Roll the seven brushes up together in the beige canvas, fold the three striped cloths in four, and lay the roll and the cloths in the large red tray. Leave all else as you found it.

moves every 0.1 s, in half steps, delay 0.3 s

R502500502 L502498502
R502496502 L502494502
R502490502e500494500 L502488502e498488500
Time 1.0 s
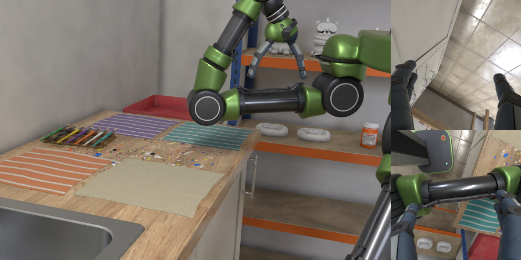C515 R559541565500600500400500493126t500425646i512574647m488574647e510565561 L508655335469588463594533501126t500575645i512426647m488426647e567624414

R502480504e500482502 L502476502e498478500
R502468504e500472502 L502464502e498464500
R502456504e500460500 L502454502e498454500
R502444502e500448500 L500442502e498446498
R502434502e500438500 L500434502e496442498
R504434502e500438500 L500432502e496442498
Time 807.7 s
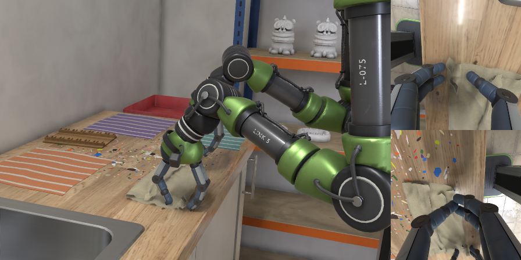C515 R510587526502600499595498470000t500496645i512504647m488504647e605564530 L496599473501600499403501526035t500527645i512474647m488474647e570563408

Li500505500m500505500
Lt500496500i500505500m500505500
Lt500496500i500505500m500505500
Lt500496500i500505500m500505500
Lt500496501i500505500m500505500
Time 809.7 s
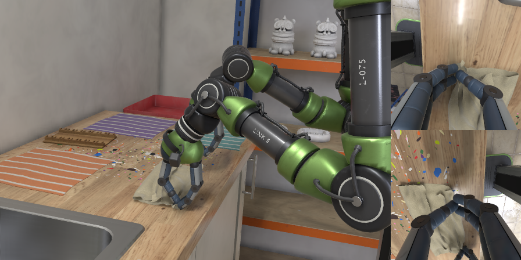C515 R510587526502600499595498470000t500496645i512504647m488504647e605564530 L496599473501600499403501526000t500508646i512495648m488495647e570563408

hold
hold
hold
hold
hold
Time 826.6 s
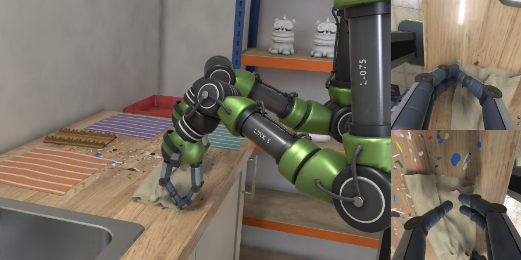C515 R499594524502600499597498475009t500486645i512513646m488513646e597565529 L496599473502600499404502526000t500506645i512497647m488497647e570562408

hold
hold
hold
hold
hold
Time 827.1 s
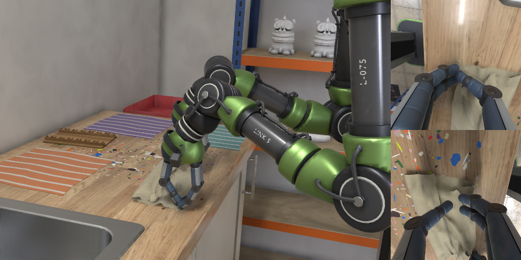C515 R499594524502600499597498475009t500486645i512513646m488513646e597565529 L496599473502600499404502526000t500506645i512497647m488497647e570562408

hold
hold
hold
hold
hold
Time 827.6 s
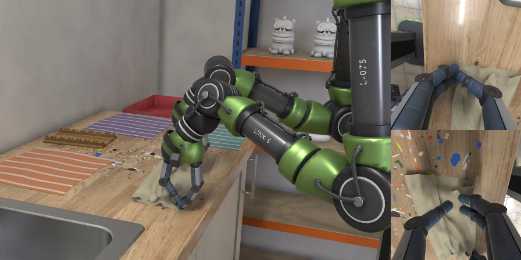C515 R499594524502600499597498475009t500486645i512513646m488513646e597565529 L496599473502600499404502526000t500506645i512497647m488497647e570562408

hold
hold
hold
hold
hold
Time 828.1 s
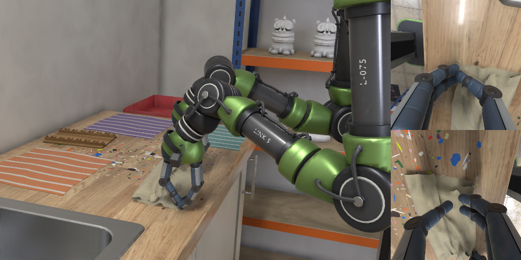C515 R499594524502600499597498475009t500486645i512513646m488513646e597565529 L496599473502600499404502526000t500506645i512497647m488497647e570562408

hold
hold
hold
hold
hold
hold
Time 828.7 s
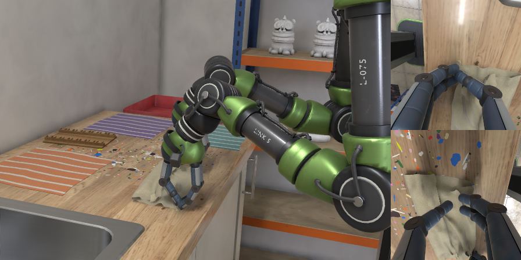C515 R499594524502600499597498475009t500486645i512513646m488513646e597565529 L496599473502600499404502526000t500506645i512497647m488497647e570562408

hold
hold
hold
hold
R496504496500498500500
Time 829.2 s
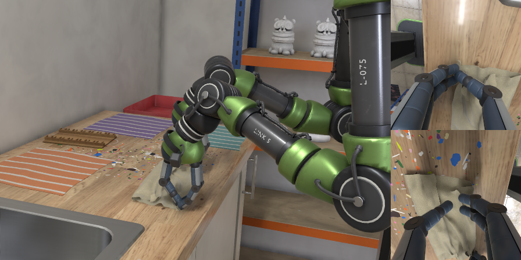C515 R499594524502600499597498475009t500486645i512513646m488513646e597565529 L496599473502600499404502526000t500506645i512497647m488497647e570562408

R492508495500494498500
R488514495500492498500
R490516495498490498500
R494520498
R498520498
R500518500500498500500
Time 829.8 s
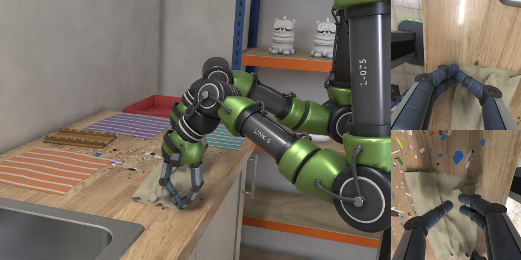C515 R498595523503600499597497477009t500486645i512513646m488513646e595565529 L497599473502600499403502526000t500506645i512497647m488497647e570562408

R502514500
hold
hold
hold
Rt500499500
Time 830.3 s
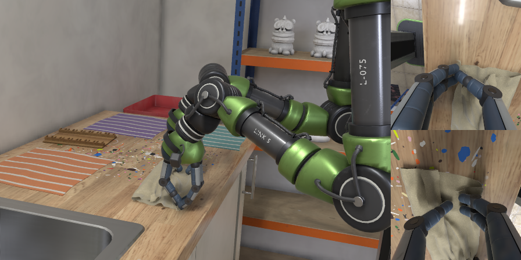C515 R497599523504600499598496481009t500486645i512513646m488513646e595565529 L497599473502600499404502526000t500506645i512497647m488497647e570562408

hold
R504502500t500490500i500508500m500508500
R508502497t500479500i500516500m500516500
R510500497t500476500i500519500m500516500
R512500497t500479500i500513500
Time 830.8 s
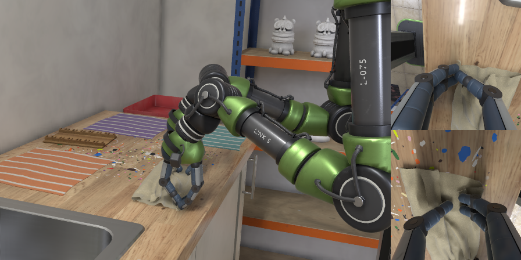C515 R497599523503600499598497481010t500486645i512513646m488513646e595565529 L497599473502600499404502526000t500506645i512497647m488497647e570562408

R512502497t500486499i500505500
R512502497t500492500
R512502497t500503500i500496499m500495499
R512500499t500518498i500489498m500488498
R512500499t500529494i500482495m500481495
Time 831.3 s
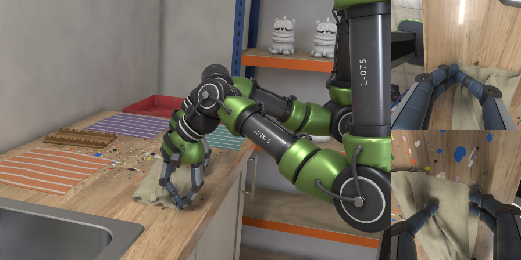C515 R499599523503600499598497481051t500462644i512530646m488529646e597565529 L497599473502600499404502526000t500506645i512497647m488497647e570562408

R512500497t500527493i500483495m500482495
R510500497t500515496i500488497m500488497
Rt500502501i500496501m500496501
Rt500495504i500501503m500501503
Rt500494504
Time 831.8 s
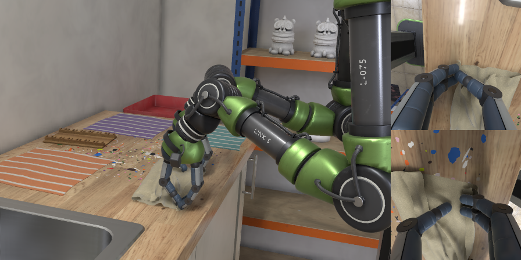C515 R501599522503600499598496481007t500487639i512513642m488511642e599564529 L497599473502600499404502526000t500506645i512497647m488497647e570563408

Rt500495503i500502502m500502502
Rt500496503i500502502m500502502
Rt500497502
hold
hold
Rt500498501
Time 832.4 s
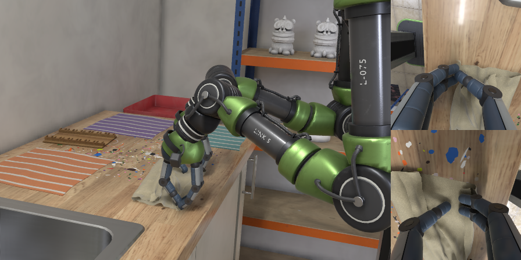C515 R501599522503600499598496481012t500483643i512513645m488512645e600564529 L497599473502600499404502526000t500506645i512497647m488497647e570562408

hold
hold
Rt500498501
hold
hold
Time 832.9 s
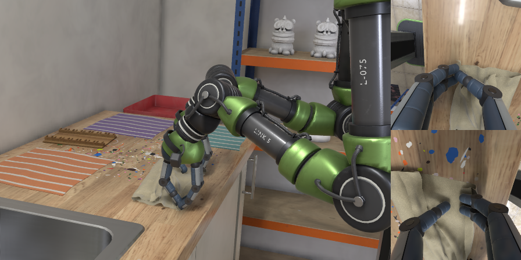C515 R501599522503600499598497481014t500482644i512514646m488513646e599564529 L497599473502600499404502526000t500506645i512497647m488497647e570562408

hold
hold
hold
hold
hold
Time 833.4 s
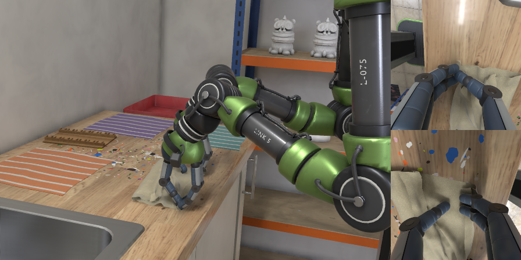C515 R501599522503600499598497481015t500482645i512514646m488513646e600564529 L497599473502600499404502526000t500506645i512497647m488497647e570562408

hold
hold
hold
hold
hold
